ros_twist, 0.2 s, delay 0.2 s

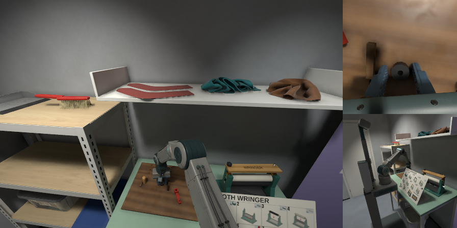R 578 288 24, -1 -1 -100, -20 98 0, 40. Base. Camera 15 161 808, 90 10 -42, 11 -99 0

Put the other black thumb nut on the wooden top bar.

twist: {linear: {x: 0.000, y: 0.000, z: 0.022}, angular: {x: 0.00, y: 0.00, z: 0.00}}
gripper: {position: 0.000}
cmd_vel: {linear: {x: 0.000, y: 0.000}, angular: {z: 0.00}}
